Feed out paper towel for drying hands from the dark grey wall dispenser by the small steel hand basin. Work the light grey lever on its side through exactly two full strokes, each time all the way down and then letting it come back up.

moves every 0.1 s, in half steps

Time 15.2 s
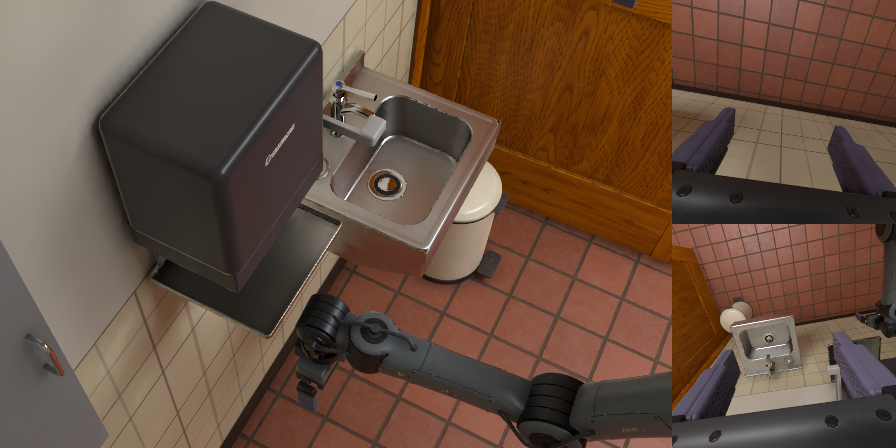C556 R597688471500600500453500412094e668653494 L500855409500600500453500412094e584799372

L500500500500500500460
L505486509501500504460
L509466522504502511460
L517446535510504516500
L523428546511506522500
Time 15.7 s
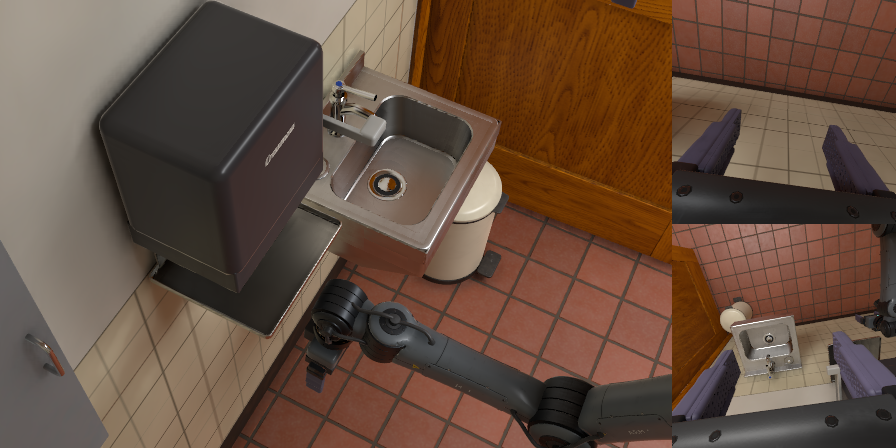C556 R597688471500600500453500412094e668653494 L503846414490599505451500413076e588801372

L524416551512506524460
L526414553514506525460
L526412553514506525460
L528412553513508522460
L526412551513508522500
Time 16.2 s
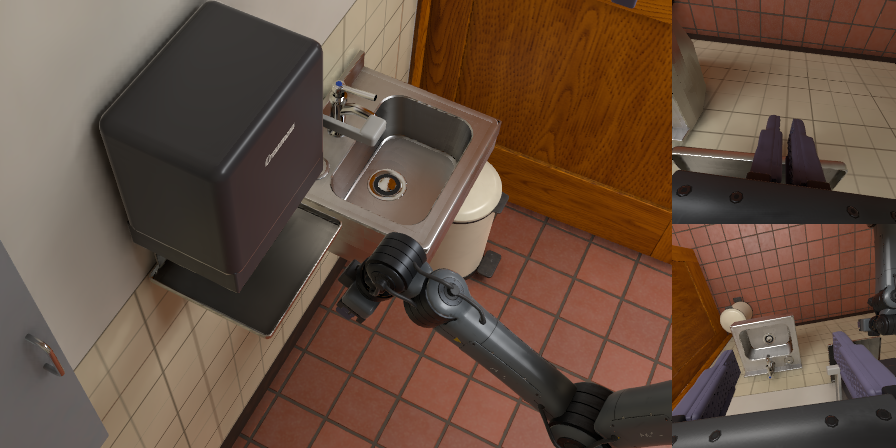C556 R597688471500600500453500412094e668653494 L511821429468593519446498416004e596806371

L526412551515506523500
L528412551515506521500
L528412551515508519500
L528410551515508519500
L528410549515506519500
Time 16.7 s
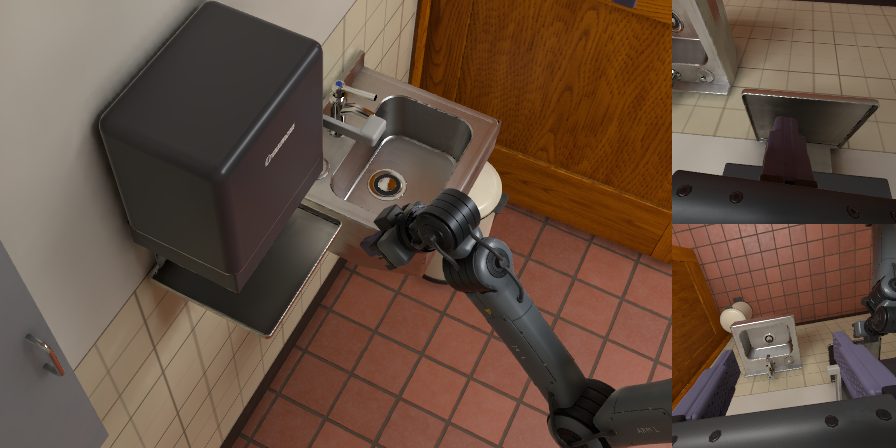C556 R597688471500600500453500412094e668653494 L519796443453581534441499419000e597805373

L528410549515506519500
L530410550515508519500
L532408550516508517500
L530408550516508517500
L530408550516510517500
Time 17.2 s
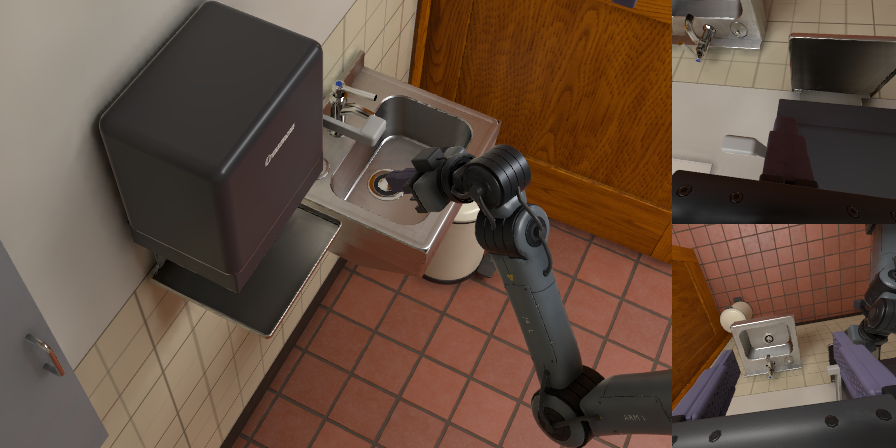C556 R597688471500600500453500412094e668653494 L527771456443567548436500424000e591801376

L533410548514510516500
L530420541512508514500
L521436532511506510500
L515460521507504507500
hold
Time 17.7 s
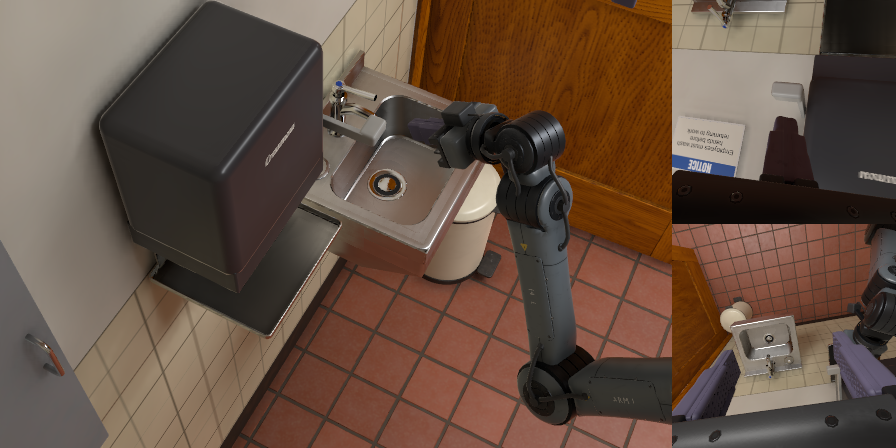C556 R597688471500600500453500412094e668653494 L533754465439556557431499427000e585796383

L500498500502500500500
hold
hold
L486500510
L467500529
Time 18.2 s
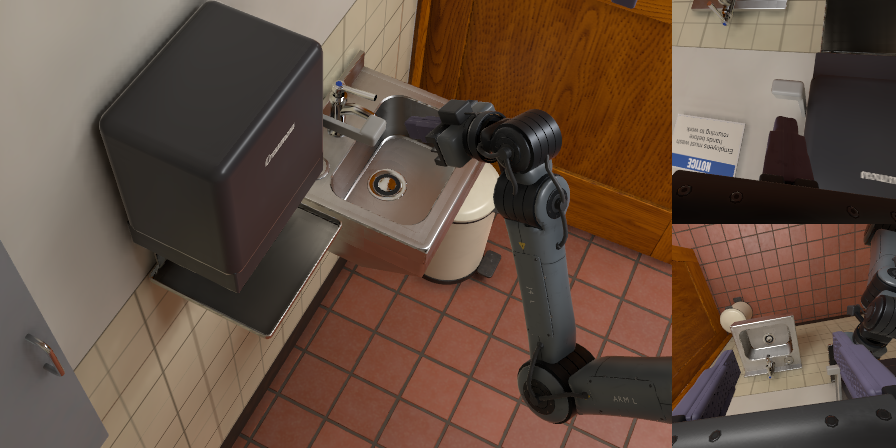C556 R597688471500600500453500412094e668653494 L531754467440556557431500427000e585796383

L448504544
L435510552
L442522547
L458536534
L477544519
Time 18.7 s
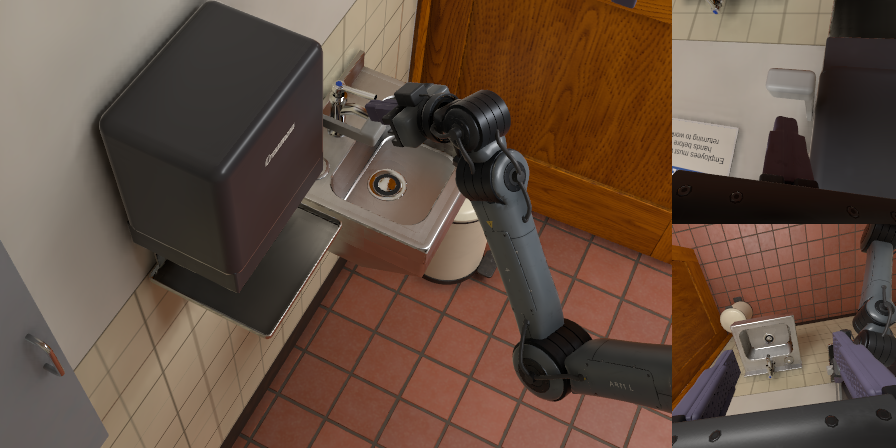C556 R597688471500600500453500412094e668653494 L517760478440556557431500427000e583791390

L493546505
L500552500
L500564500
L491574505
L485580508
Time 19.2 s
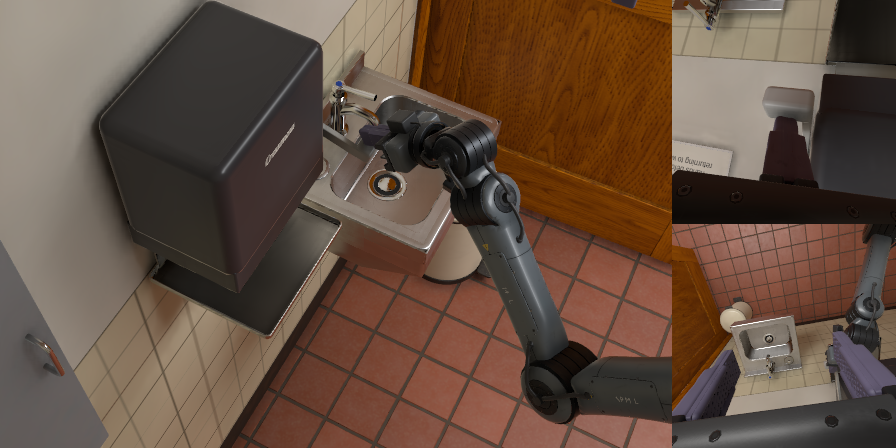C556 R597688471500600500453500412094e668653494 L516777479440555557431500427000e587796383

L480572511
L478560511
L480542509
L487528506
L491518505
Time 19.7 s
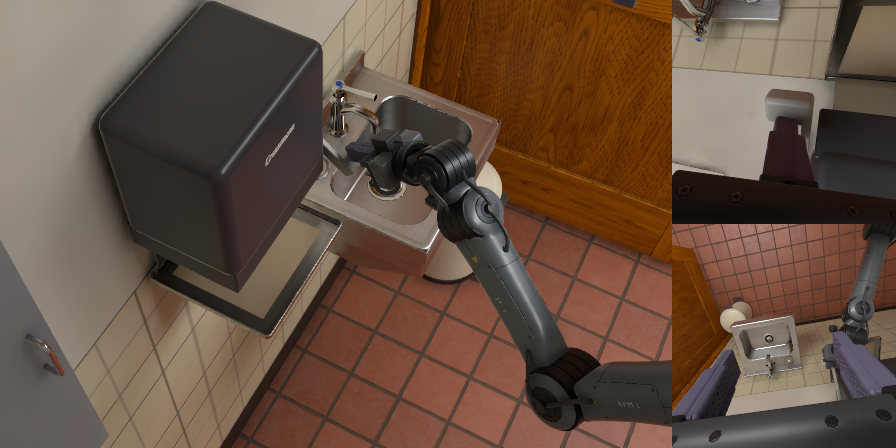C556 R597688471500600500453500412094e668653494 L511789482439555557431500427000e588798382

L493512503
L495510503
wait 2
L502498498
L511480494
L522452487
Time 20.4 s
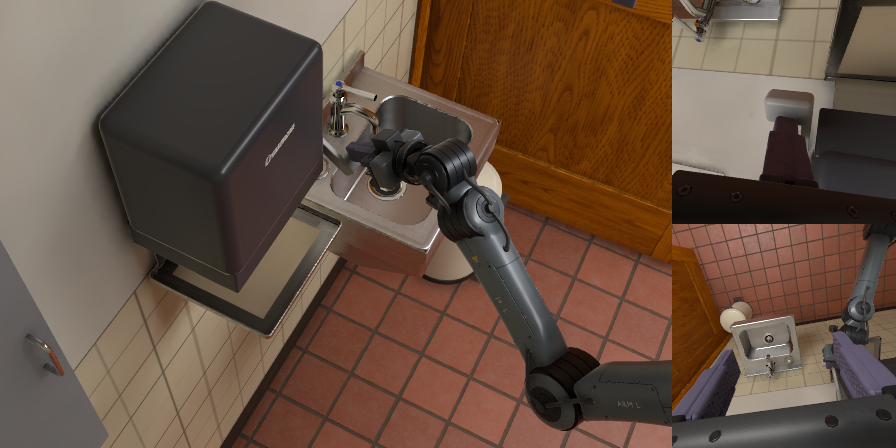C556 R597688471500600500453500412094e668653494 L512788481440556557431500427000e588798382

L527430486
L522416489
L515412492
L507420497
L500434500
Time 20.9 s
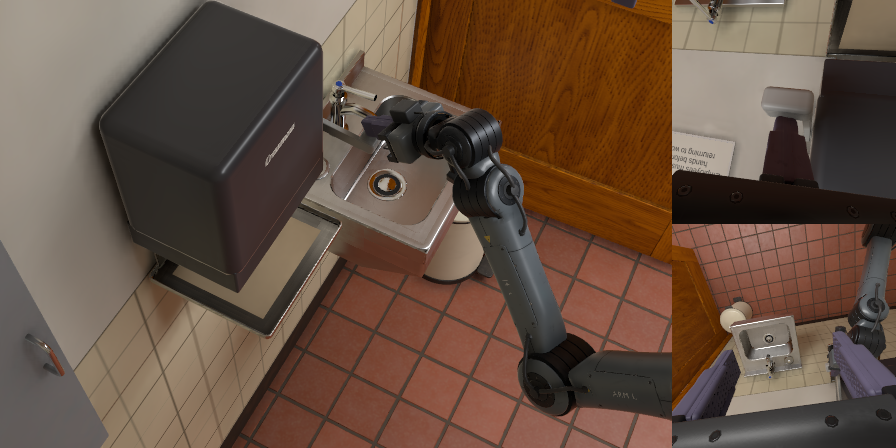C556 R597688471500600500453500412094e668653494 L517767479440556557431500427000e585794387

L500458500
L500484500
L502510500
L502532500
L500554500
